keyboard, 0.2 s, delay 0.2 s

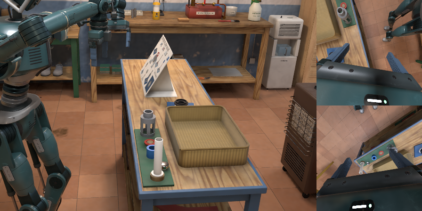R -214 481 1491, 0 100 0, 22 0 98, 110. L -188 542 1913, -1 90 -43, -94 14 32, 110. Base. Camera 899, 2 41 91, 100 -4 0

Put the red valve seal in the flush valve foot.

L> d9 f21 s34 q9 j8
